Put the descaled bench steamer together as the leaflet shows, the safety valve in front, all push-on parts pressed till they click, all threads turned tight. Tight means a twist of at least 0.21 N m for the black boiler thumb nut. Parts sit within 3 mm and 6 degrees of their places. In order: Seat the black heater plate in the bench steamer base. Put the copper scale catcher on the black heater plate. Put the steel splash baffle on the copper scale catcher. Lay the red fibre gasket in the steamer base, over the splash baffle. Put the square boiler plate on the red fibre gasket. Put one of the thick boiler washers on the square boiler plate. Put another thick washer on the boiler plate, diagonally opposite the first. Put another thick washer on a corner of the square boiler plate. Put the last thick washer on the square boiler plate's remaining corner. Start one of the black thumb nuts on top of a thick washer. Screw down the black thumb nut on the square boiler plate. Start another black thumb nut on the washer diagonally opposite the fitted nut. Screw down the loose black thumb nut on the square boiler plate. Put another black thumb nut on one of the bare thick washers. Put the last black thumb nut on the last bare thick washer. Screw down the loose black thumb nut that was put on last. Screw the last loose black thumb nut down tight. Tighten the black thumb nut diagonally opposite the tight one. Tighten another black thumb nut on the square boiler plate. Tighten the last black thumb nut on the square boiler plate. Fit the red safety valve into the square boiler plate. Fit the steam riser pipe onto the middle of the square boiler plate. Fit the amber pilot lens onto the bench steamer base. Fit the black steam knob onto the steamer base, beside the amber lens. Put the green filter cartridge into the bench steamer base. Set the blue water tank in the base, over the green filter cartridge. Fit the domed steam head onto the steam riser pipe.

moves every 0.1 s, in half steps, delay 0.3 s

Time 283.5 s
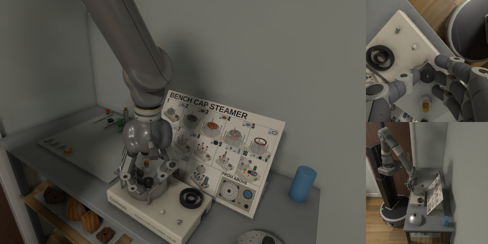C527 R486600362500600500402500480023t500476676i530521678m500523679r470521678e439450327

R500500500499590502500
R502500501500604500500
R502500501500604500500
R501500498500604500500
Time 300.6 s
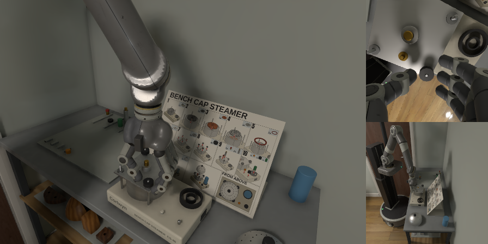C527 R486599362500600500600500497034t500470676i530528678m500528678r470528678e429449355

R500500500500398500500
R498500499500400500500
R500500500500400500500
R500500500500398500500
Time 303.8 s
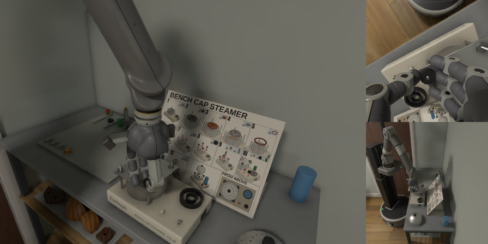C527 R486601361500600501476499597023t500477675i530514676m500524679r470516676e436449340

R497502500500602500500t500505498
R497500500500602500500t500507498i500499500m500491497r500499500
R497500500500602500500
R499502502499602502500m500490497
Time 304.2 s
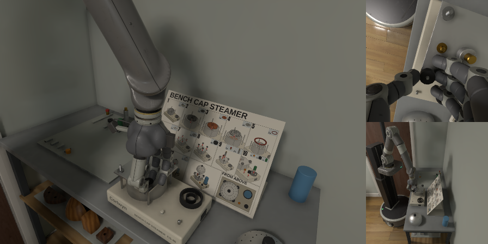C527 R486601362500600500552500586023t500476675i530517677m500523679r470518677e434449348

R499500502499602502500r500499500
R499500502500602500500
R499502502500602500500t500505499m500491498
R499502502500602500500r500501500
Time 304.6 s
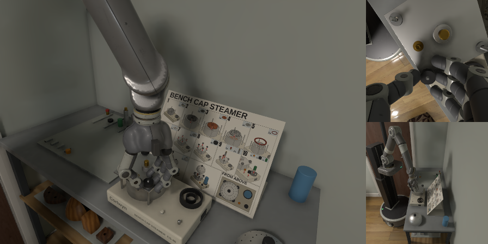C527 R486601362499600500597500524023t500477675i530516677m500523679r470517677e431450355

R499500502499600502500t500504499i500501500m500492498e485510545
R500500500499600502500t500503499
R502502501500602500500t500502499m500492498
R502502501500602500500r500501501
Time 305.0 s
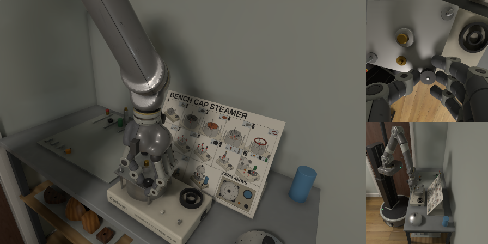C527 R486601362500600501586501449023t500477675i530516677m500524679r470518677e429451363

R500502500500602500500
R500502503499602502500t500504499m500491497
R500502503499602502500r500499500
R502502501500582500500
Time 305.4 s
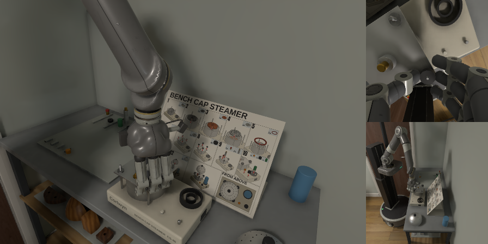C527 R486601362500600501524501403024t500476675i530516677m500523679r470519677e426455372

R500500500500540500500m500492498
R500500500500510500500
hold
Rt500503499r500501500
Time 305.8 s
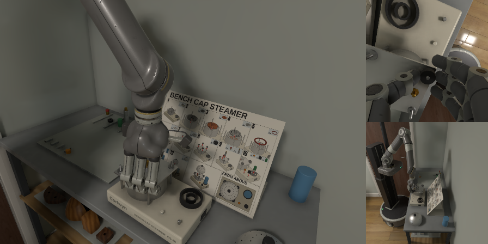C527 R486601362500600501468500405024t500476676i530516677m500523679r470518677e423458379

Rt500502499m500496499
Rt500501500m500499500r500499500
Rt500499500i500502500m500501500r500501500
Rt500497500i500503500m500503500r500503500
Rt500496500i500504500m500504500r500505500
Rt500494500i500508500m500505499r500508500
Rt500496500i500508501m500502499
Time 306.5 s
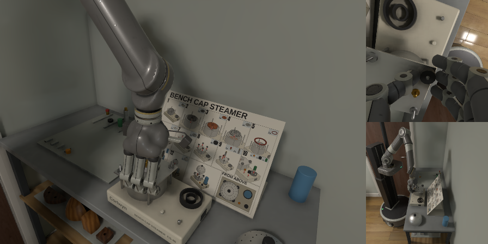C527 R486601362500600500467500405027t500475676i530518677m500526679r470519677e423458380

R500500500
Ri500503501
Ri500502500
R500498500500482500500m500499500
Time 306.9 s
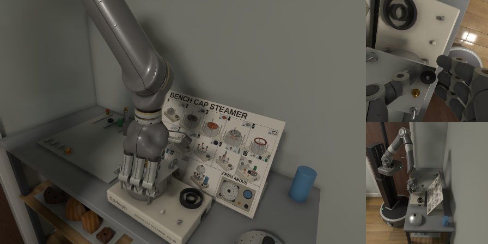C527 R486601362500600501467500405035t500470676i530526678m500529678r470527678e423458380

R498490496500442500500i500501500
R500486494500412500500
R500488497500404500500
R502492501500402500500
R502496501500402500500
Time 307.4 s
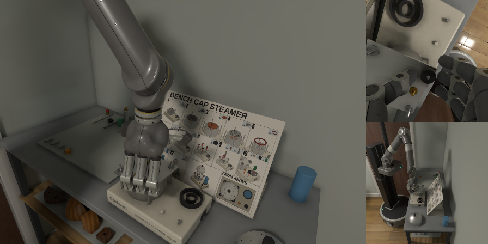C527 R486600362500600500496500400035t500470676i530528678m500528678r470527678e424455374

R501498498500402500500
R500498500500402500500
R500500500502404501500
R500500500502404501500
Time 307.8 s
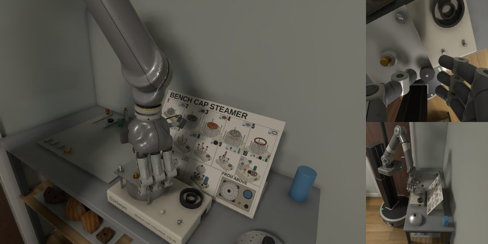C527 R486599362500600500565500424035t500470676i530528678m500528678r470527678e426451365

R500500500500402500500
R499504502501404498500
R499508502500404500500
R500512500500402500500
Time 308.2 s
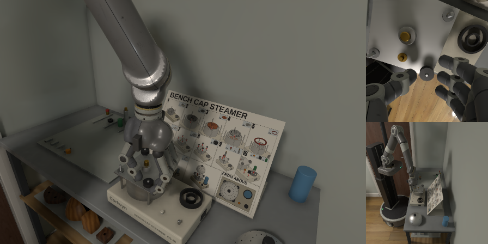C527 R486599362500600500599500490035t500470676i530528678m500528678r470527678e429449357

R502512501502422501500
R500508500500462500500
R500502500500490500500
hold
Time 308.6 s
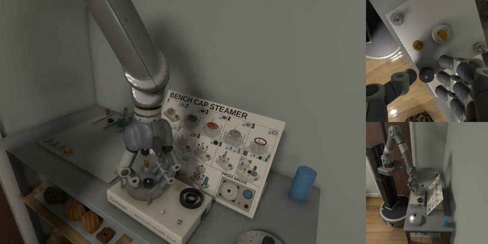C527 R486601362500600500581500559035t500470676i530528678m500528678r470527678e433450351

hold
Rt500505500i500496500m500495500r500496500
hold
Ri500496500m500495500
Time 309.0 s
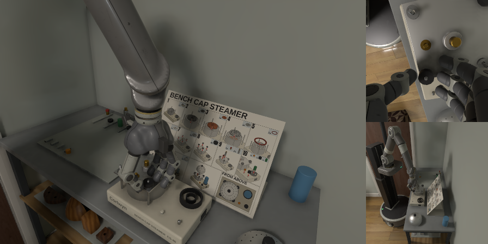C527 R486601362500600500575500567035t500470676i530528678m500528678r470527678e433450351

Rt500504500i500496500m500496500r500496500
Rt500502499i500499500m500499500r500500501
Rt500510497i500497499m500496499r500497499
Rt500518493i500493497m500492497r500493497
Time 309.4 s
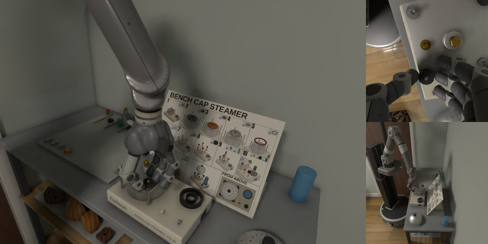C527 R486601362500600500575500566025t500474676i530524678m500523678r470524678e433450351

Rt500519492i500492497m500491496r500492497
R502498501500518500500t500518493i500493498m500489496r500493498
R500498500500558500500t500515495
R500498500500588500500t500513495i500499500m500488497r500499500e485502535
